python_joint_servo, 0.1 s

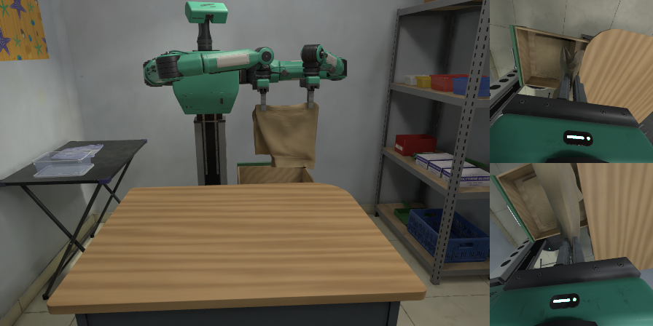R joints 96 -16 -84 84 -85 95 -161, 395 251 1115, 0 0 -100, 99 -14 0, 7. L joints 90 89 -75 125 98 -102 -54, 401 449 1121, 1 0 -100, 100 -3 1, 7. Torso joints 686. Base. Camera 1797 85 1347, -95 6 -32, 7 100 -2
right.servo_j([1.679, -0.288, -1.457, 1.472, -1.479, 1.659, -2.804])
right.gripper.move(0.007)
left.servo_j([1.575, 1.547, -1.315, 2.186, 1.714, -1.776, -0.950])
left.gripper.move(0.007)
torso.move(0.686)
base.move(0.000, 0.000, 0.000)

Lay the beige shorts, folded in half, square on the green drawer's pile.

right.servo_j([1.679, -0.288, -1.457, 1.471, -1.478, 1.661, -2.807])
right.gripper.move(0.006)
left.servo_j([1.575, 1.545, -1.315, 2.185, 1.714, -1.778, -0.949])
